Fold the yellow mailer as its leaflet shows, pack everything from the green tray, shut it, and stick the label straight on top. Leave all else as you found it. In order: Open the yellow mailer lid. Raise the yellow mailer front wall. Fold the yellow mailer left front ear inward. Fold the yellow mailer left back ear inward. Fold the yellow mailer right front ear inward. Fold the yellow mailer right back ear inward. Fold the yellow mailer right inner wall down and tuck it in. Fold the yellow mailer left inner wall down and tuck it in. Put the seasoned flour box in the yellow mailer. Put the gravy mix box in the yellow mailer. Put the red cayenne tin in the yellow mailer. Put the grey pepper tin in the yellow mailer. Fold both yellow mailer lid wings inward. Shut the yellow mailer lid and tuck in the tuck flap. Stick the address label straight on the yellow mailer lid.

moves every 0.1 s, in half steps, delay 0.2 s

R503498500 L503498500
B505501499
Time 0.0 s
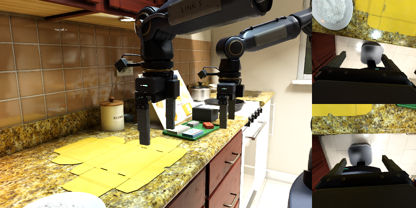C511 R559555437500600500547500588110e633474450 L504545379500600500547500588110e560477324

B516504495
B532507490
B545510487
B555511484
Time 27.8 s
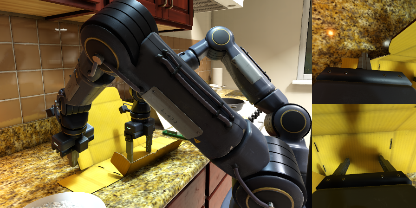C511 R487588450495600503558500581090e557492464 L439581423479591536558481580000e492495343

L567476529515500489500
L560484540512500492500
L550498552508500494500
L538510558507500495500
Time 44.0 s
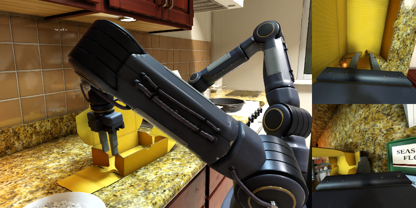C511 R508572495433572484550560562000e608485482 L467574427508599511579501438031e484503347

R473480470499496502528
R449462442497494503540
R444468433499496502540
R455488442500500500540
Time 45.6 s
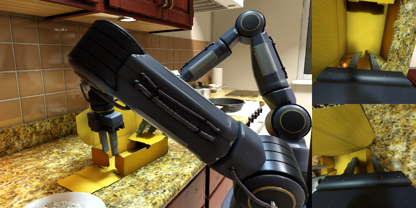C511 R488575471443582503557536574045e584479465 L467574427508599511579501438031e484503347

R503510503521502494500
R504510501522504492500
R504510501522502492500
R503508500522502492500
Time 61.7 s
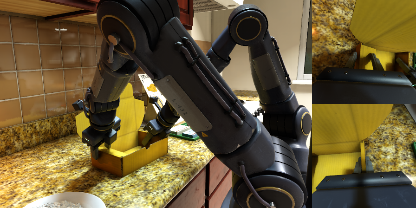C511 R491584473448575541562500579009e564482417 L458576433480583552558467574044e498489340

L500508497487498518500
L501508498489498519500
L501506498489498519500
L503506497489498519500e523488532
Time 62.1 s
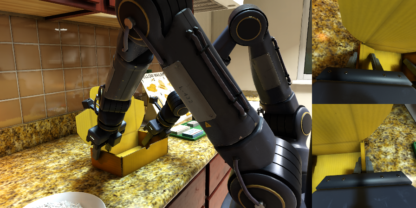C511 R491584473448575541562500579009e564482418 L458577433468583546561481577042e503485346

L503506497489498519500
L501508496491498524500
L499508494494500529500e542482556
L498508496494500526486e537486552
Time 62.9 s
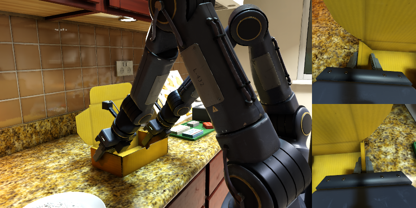C511 R491584473447575541562500579009e564482418 L458580432444574538562507578032e515479362

R501506498 L495502491507500495490
L495502491503498497490
L495502493501498498490
L495502493500498500491
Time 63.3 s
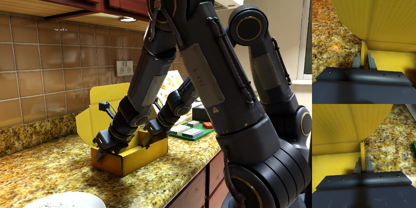C511 R491584473447575541561500579009e564482418 L457580431447574542562501578019e514479360

L495502493498498499491
L497502495497498500492
L497504495496498502492
R501506498 L497504495496498502492
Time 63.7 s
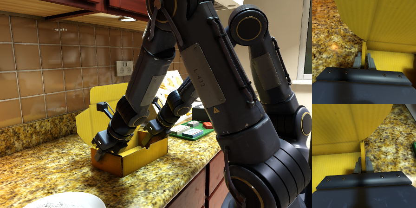C511 R491584473447575541561500579009e564482418 L457580431448574543562498578015e514479359

hold
hold
hold
hold
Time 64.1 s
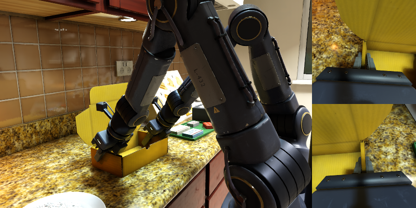C511 R491584473447575541561500579009e564482418 L457580431448574543562498578014e514479359

hold
hold
hold
hold
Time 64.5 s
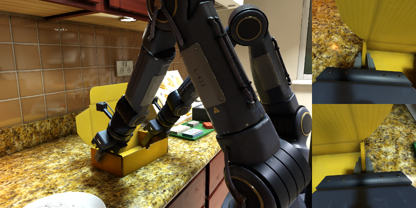C511 R491584473447575541562500579009e564482418 L457580430448574543562498579013e514479359

L498504496
hold
L498504496497500503500
hold
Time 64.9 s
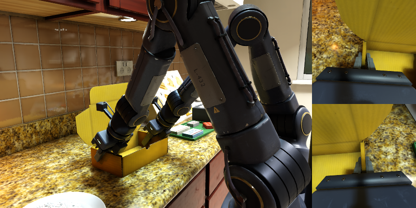C511 R491584473447575541562500579009e564482418 L457580430448574542562498579012e514479359

hold
hold
hold
hold
L498498496
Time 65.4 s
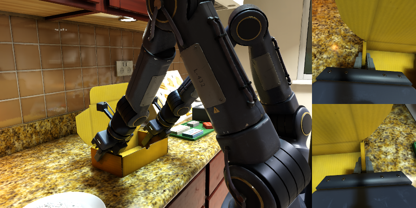C511 R491584473447575541562500579009e564482418 L457579430448574543562499578012e514479359

L500492497
hold
L498496499497498500495
L498498499499498502495
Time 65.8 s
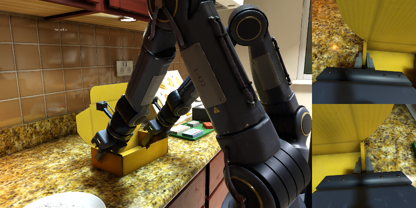C511 R491584473447575541561500579009e564482418 L457579430448574542562499578010e515479359

L500498497499500502495
hold
hold
hold
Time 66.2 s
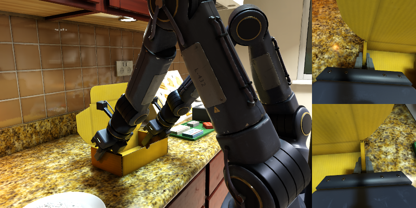C511 R491584473447575541562500579009e564482418 L457579430448574542562500579009e515479359

hold
L500504500500500500505
L500512500
L500518500
L503522500
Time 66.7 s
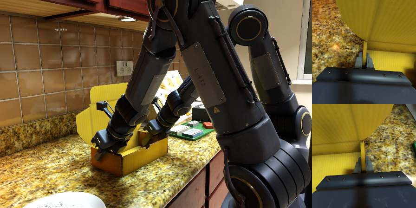C511 R491584473447575541562500579009e564482418 L457579430448574542562499579009e515479359

L503526500
L503528500
L500524500498500499505
L500524500
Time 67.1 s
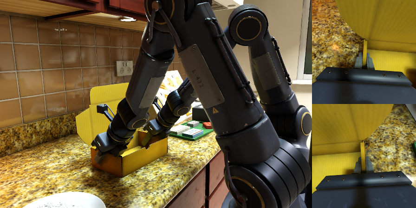C511 R491584473448575541562500579009e564482418 L456581430447574542562500579009e513480360

hold
L500514500
hold
hold
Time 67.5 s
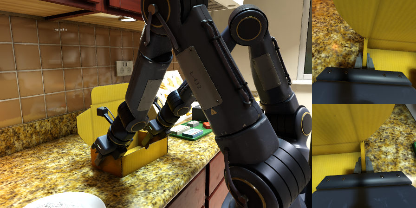C511 R491584473447575541562500579009e564482418 L456583430447574542562500579009e512481361

hold
R501502498502500501523 L503504500500500500523
R503498497 L504498501
L506496499
R504490495 L507490498
R512454492 L515460492
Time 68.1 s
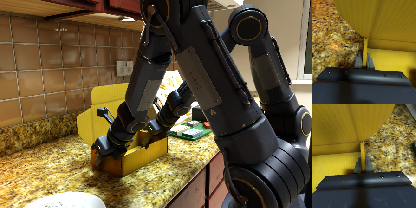C511 R491584473448575541562500579011e565482418 L457584430448574541562500579017e512481360

R517416488500498500503 L524428481
R528408492501494498500 L529414475497500497500
R531426497501490496500 L523426470494500492500e522490420
R535444505501482493507 L509432458490500487500
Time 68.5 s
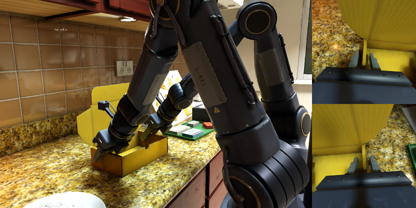C511 R492575471447574541561500579035e574477421 L459576428447574542562500579032e518477355

R539460512501472490500 L497438441484500482500
R547478521500466487508 L489446429482500477490
R554486526500462487500 L480452418479500475500
R552492528500462487507 L477458416479502475481
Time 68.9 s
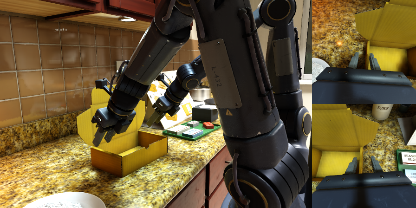C511 R499563472446577534551497586042e592471438 L461562419453581536562500579032e523476339

R553494531502462486500 L472458412479502475500
R547496534502464486507 L478470430485500480500
R543496539502462486500 L488484461
R539498543502460486500 L496496489497500497500
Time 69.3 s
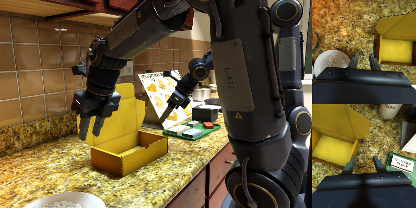C511 R509561478446582520526493596057e608473454 L457552402469592525562500578032e525476332

R533498548502460486500
R525498552502462486500
R521498553503462487500 L501500498
R518498557503462487500
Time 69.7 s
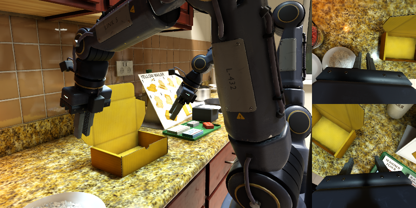C511 R517560487451587507498491600064e612474458 L455550398473594522563500578013e525476332

R518498557502462486500
R516500555502462486500
R516500555502462486500
R518502554502462486500
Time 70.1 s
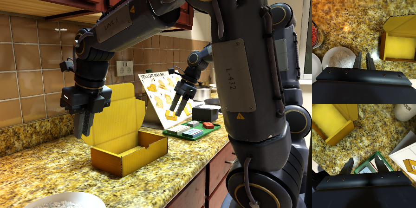C511 R521560498459591496471492595064e605475461 L455550398473594522562500578013e525476332

R519506555502462486500
R519516552503462487500
R518526547503464487500
R519544539502468488500
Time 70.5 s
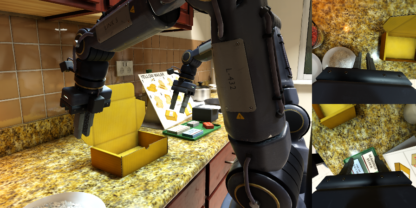C511 R524561510471595487446495584064e595477467 L455550398473594522562500578013e525476332

R522564534499476492500
R519560524501486496500
R511534512
hold
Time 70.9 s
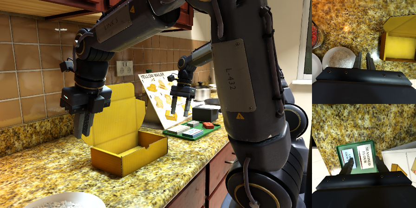C511 R528569519482597482428500569064e586483474 L455551398473594522562500578013e525476332

hold
hold
hold
hold
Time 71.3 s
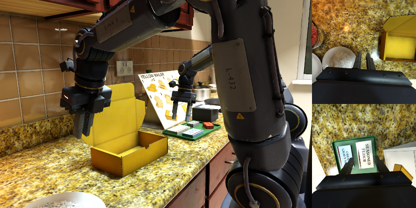C511 R529574520483597482426500568064e585484476 L455550398473594522562500578013e525476332

L500500497
hold
hold
hold
R497526497500496500500
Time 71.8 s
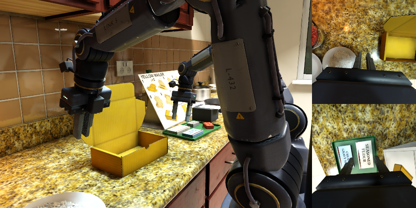C511 R529574520483597482426500568064e585484476 L455551398473594521562500578013e525476332

R493554496500492500500e470518514
R493564496500492500500
R498550499500496500483
R501528498
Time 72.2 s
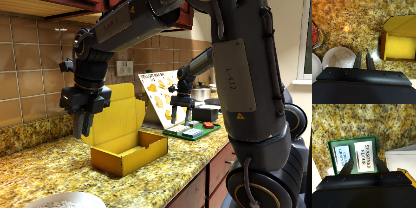C511 R528581520484597482424500565064e582486477 L455551398473594521562500578013e525476332

R501510498
hold
hold
hold
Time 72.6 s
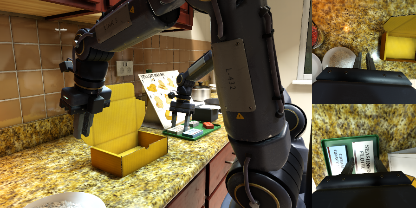C511 R528586520484597481424500564057e579488479 L455551398473594521562500578013e525476332

R500452500
R501410498500502500500
R499396492502512501500 L503498497
R498418480500524500500
R491438467500534500500
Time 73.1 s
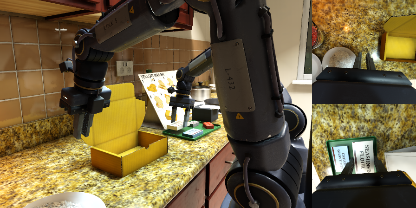C511 R527577520484597482424500565057e582485477 L454551398473594521562500578013e525476332

R487456456498538499500
R485472446500540500500
R485484440500540500500
R486494439500540500500
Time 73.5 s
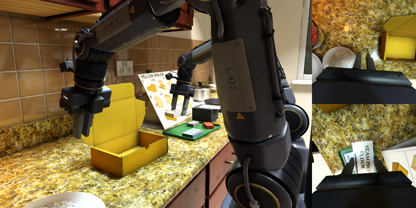C511 R526564514481597485439500580057e588480470 L455551397473594521562500578013e525476332

R484496438500540500500
R483496436499540502500
R484496438499538502500e513488469
R483498439500538500500
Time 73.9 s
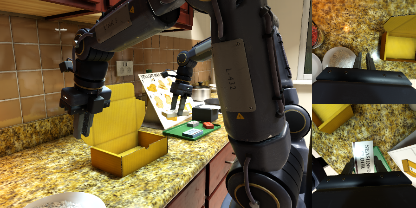C511 R522562502478597492465500594057e594476463 L455551397473594521562500578013e525476332

R480498437500540500500
R477498440500542500500
R475498443500540500500
R470498442500540500500
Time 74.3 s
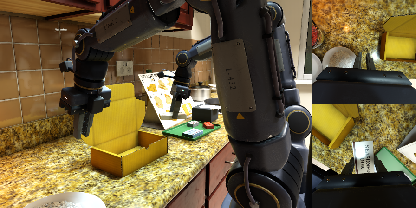C511 R518562489476597498492500600057e596474457 L455551397473594521562500578013e525476332

R468498445499540502500
R464500449499540502500
R461500450500540500500
R457500451500540500500
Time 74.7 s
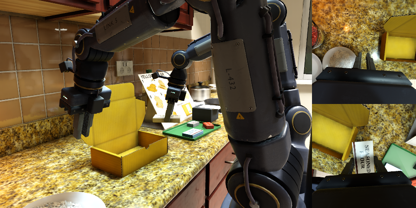C511 R512562478476597505521500598057e594473451 L454551397473594521562500578013e525476332

R457498451500540500500
R459500453499540502500
R454500449499536502500
R442500439500522500500
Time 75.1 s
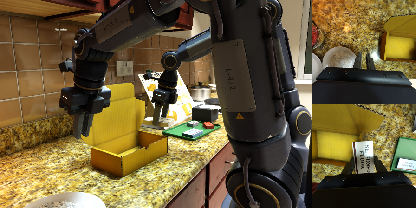C511 R503562468479597512547500588057e585473443 L454551397473594521562500578013e525476332

R429500426500508500500e435522443
R423502418e435528446
R421508416
R422522425
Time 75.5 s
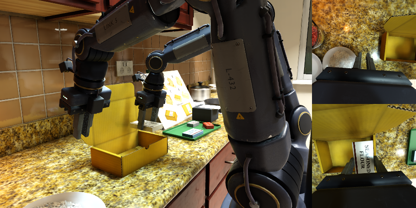C511 R491563455482597515562500578057e574476432 L454551397473594521562500578013e525476332

R426534436
R454528462
R483510486
hold
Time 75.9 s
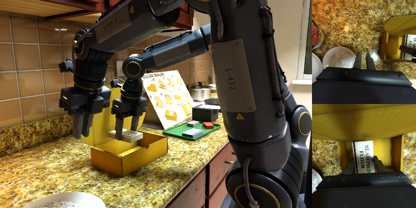C511 R475567439482597515562499578057e560484423 L454551397473594522562500578013e525476332

hold
hold
hold
R505498504
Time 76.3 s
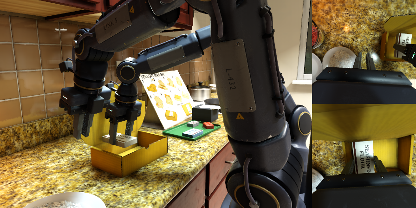C511 R472568437481597515562500579057e558486422 L454551397473594522562500578013e525476332

R506498505
hold
hold
hold
R503526500
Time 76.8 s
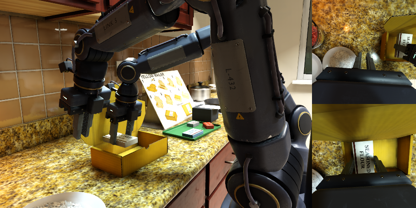C511 R473568438481597515562500579057e558485422 L454551397473594522562500578013e525476332

R504552501
R504566501
R503558500
R503550500
